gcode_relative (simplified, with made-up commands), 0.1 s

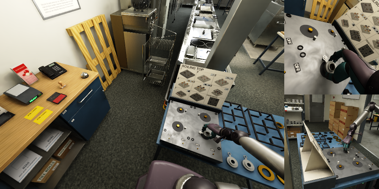R 479 -154 92, -1 0 -100, 82 58 0, 37, tips 16 20 124, 25 72 125, 6 73 125, -10 43 56, -22 42 51. Base. Camera 15 179 886, 62 23 -75, 35 -94 0

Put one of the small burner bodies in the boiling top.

G91 G1 X0.3 Y0.1 Z-2.4 A0.0 B0.0 C0.0 S22.3
